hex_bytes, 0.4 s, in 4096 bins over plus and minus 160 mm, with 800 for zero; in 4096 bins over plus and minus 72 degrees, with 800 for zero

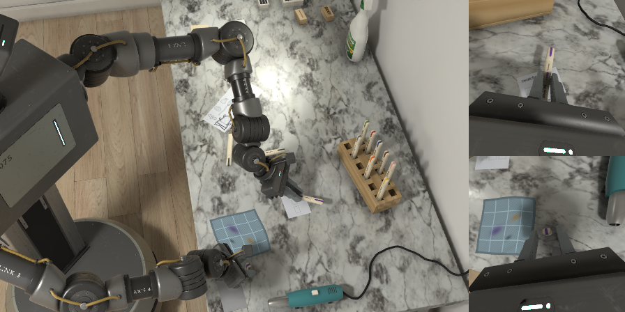R 39 1491 618, 50 81 31, 53 0 -85, 36. L 190 1476 833, 69 70 -17, -24 0 -97, 15. Camera 2272, 0 84 55, 100 -1 0

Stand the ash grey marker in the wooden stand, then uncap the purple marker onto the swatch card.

8898004B88028027FC7347497FA8AB8008067FFFFF
